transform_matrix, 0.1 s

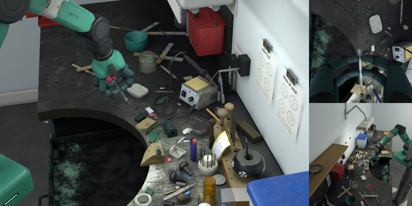R 111 585 128, 3 29 -96, 49 83 27, 3, tips 18 -10 129, 18 9 129, -18 9 130, -18 -10 130. Camera 911 -319 933, -48 65 -58, 82 57 -4
matrix: -0.871 0.491 0.029 0.111 0.477 0.828 0.295 0.585 0.121 0.271 -0.955 0.128; gripper: 0.003; thumb: 0.018 -0.010 0.129; index: 0.018 0.009 0.129; middle: -0.018 0.009 0.130; ring: -0.018 -0.010 0.130

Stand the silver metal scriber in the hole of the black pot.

matrix: -0.766 0.638 0.078 0.159 0.608 0.679 0.410 0.564 0.209 0.362 -0.909 0.158; gripper: 0.000; thumb: 0.018 -0.006 0.127; index: 0.018 0.001 0.124; middle: -0.018 0.002 0.125; ring: -0.018 -0.001 0.125
